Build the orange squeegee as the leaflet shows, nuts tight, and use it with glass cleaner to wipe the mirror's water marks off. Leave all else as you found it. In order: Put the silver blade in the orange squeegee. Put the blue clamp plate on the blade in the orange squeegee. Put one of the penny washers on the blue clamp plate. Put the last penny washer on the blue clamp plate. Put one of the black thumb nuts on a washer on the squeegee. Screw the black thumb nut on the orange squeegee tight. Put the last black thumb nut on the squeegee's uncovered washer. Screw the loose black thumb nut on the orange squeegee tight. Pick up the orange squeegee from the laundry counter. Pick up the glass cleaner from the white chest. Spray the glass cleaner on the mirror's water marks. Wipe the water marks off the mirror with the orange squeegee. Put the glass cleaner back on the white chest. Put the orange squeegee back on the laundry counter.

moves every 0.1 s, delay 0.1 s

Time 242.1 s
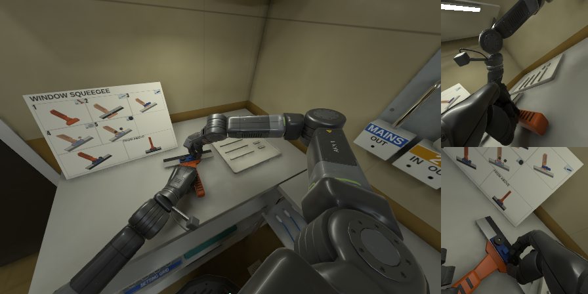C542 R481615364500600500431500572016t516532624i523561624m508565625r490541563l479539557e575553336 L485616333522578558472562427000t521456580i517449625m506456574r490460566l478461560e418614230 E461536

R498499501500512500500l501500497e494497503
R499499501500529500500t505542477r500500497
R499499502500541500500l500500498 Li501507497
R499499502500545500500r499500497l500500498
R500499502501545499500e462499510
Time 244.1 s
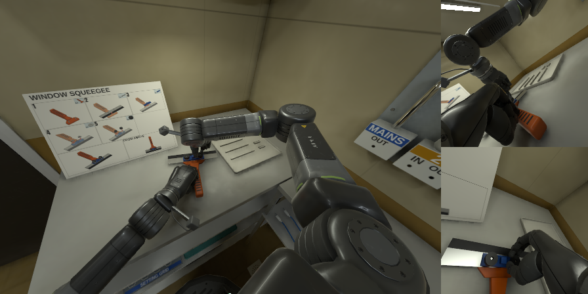C542 R484614365500600499510501599021t517531622i523560623m504574626r490541559l479539553e558554341 L485616333522578558472562427000t521456580i517449625m506456574r490460566l478461560e418614230 E461536

R500500499500459500500t498495502i500507502m501496500r500500505
R499500499500459500500t499500501i500500501m501495500l500500502
R498499499500460501500i500500501m501500500r500501504l500500503
R499499500500469501500t500507500i500496500m500496500e520497492
R499499501500484501500t500512500i500491500m500491500
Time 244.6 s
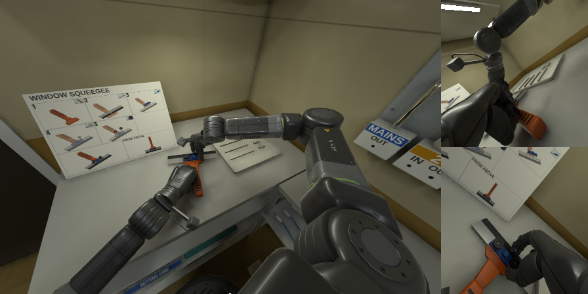C542 R483615365500600500444500583033t515524625i524571626m507571625r490540565l479539559e574553337 L485616333522579558472562427000t521456580i517449625m506456574r490460566l478461560e418614230 E461536

R499499500t500511500i500486500m500488500 Li501508497
R499500500500500500500t500502499i500498500m500500499
R499500500t501514495i499496497m500499497r500500498l500500499
Rt503531487i498487494m499491494r500500497l500500497
Rt505544477i497479491m499482491l501500497
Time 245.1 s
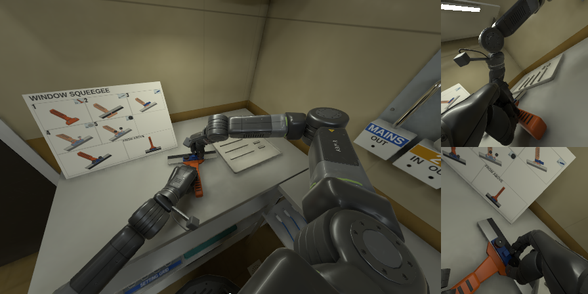C542 R484615364500600500437500578020t516530624i524566625m506563623r491540564l479539558e576552336 L485616333522578558472562427000t521456580i517449625m506456574r490460566l478461560e418614230 E461536

Ri497478491r500500497
R499499501500512500500t503542478i497476491m499483492r499500497l501501497
R500500500500528499500t499525485i498482493m499487494
R500500500500540499500t500526484i498482493m499486494r500500497 Li501507497
R500500500500544500500t501527483i498483493m498484493r500501497l500500498e466500511 Li501507497
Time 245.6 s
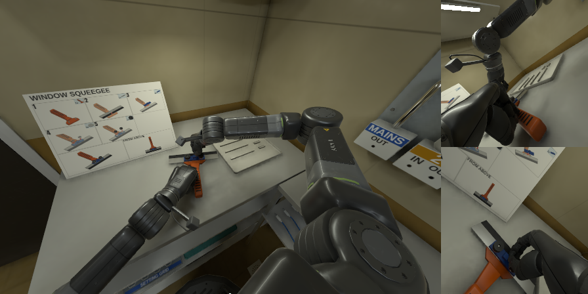C542 R483614365500600500466500594000t519548619i522556623m507558622r490540560l479540554e570553338 L485616333522578558472562427000t521456580i517450625m506456574r490460566l478461560e418614230 E461536

R500500500500544500500t502528483i498483493m498483492l500500498 Li501507497
R500500498500544499500t502522487m499485493r500501497l500500498
R500500496499533499500t502517490i498481493m501488494l500501498 Li501504498
R499500496499516499500t501513493i501483494m498490496r500501498 Li500503498
Rt500509495i501484494m498491496l500501499
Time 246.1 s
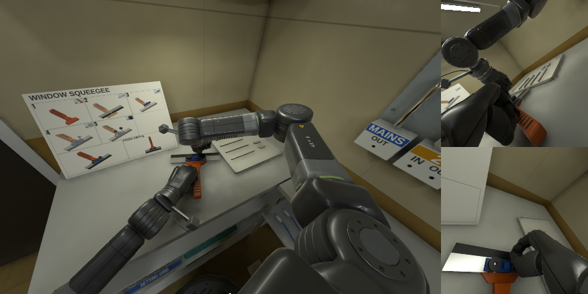C542 R484614365499600500526500597000t518554617i520560625m507555623r490541557l478541552e556554341 L485615333522579558472562427000t521456580i517453624m506456574r490460566l478461560e418614230 E461536

Rt497482507i503498500m500502502r500500504l500499503 Li500502499
R500499499500500500500m499503503r500498510l501498508 L500499499500500500500
Li500501499
Rt499490504 Li500500499
Rt499491503 Li500499500
